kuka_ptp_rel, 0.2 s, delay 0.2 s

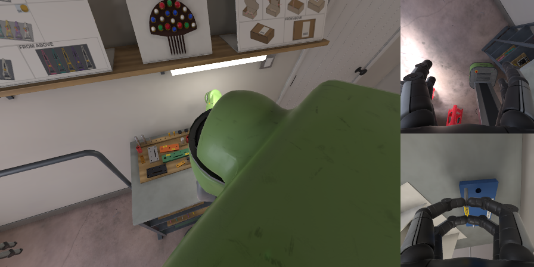R joints 63 35 7 52 127 118 143, 271 -708 919, -22 -9 -97, 39 -92 0, 2, tips 18 -10 131, 18 8 130, -18 6 130, -18 -6 130. L joints 10 17 60 34 57 -145 138, 595 282 1074, 0 0 -100, 0 -100 0, 126, tips 18 74 147, 18 -74 147, -18 -74 147, -18 74 147. Torso joints 826. Base. Head -61 51. Camera 71 -69 1667, 30 -55 -78, -88 -48 0

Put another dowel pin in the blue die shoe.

R: PTP_REL {A1 1.06, A2 3.51, A3 -2.54, A4 -4.05, A5 0.99, A6 -3.35, A7 3.79}
R: GRIP(0.0)
L: PTP_REL {A1 0.03, A2 0.15, A3 -0.18, A4 -0.03, A5 -0.05, A6 0.08, A7 -0.09}
